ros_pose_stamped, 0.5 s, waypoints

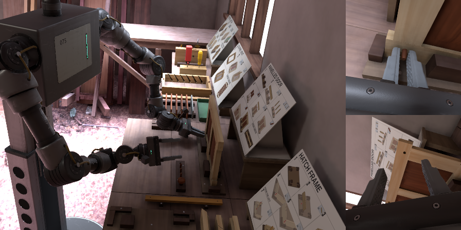R 533 72 219, 87 48 10, 30 -36 -88, 56. L 523 502 38, 88 33 -35, 35 -94 0, 13. Base. Camera 878 -1045 1015, -28 83 -49, 93 36 7
right_pose: {position: {x: 0.5335, y: 0.0724, z: 0.2190}, orientation: {x: -0.640, y: 0.195, z: -0.520, w: 0.531}}
right_gripper: {position: 0.0565}
left_pose: {position: {x: 0.5225, y: 0.5015, z: 0.0383}, orientation: {x: -0.807, y: -0.149, z: -0.562, w: 0.102}}
left_gripper: {position: 0.0127}
base: {forward: 0.0000, left: 0.0000, turn_left: 0.000}

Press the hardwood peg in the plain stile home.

right_pose: {position: {x: 0.5336, y: 0.0725, z: 0.2188}, orientation: {x: -0.640, y: 0.195, z: -0.520, w: 0.531}}
left_pose: {position: {x: 0.5193, y: 0.5000, z: 0.0381}, orientation: {x: -0.807, y: -0.149, z: -0.562, w: 0.102}}
left_gripper: {position: 0.0000}
